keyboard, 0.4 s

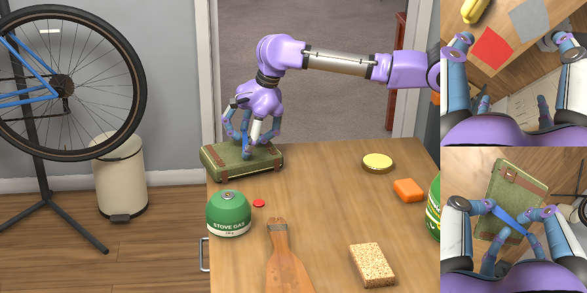R 40 808 1404, -30 95 7, 0 -7 100, 106, tips 0 -61 179, 22 0 168, 0 64 179, -23 0 168. L 526 600 487, 0 100 0, -12 0 99, 195, tips 0 110 179, 110 0 179, 0 -110 179, -110 0 179. Camera 885, -2 51 86, 100 3 0

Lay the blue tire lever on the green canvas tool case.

R> f9 x13 thumb 0 -34 10 index 1 0 0 middle 0 48 16 ring -1 0 0
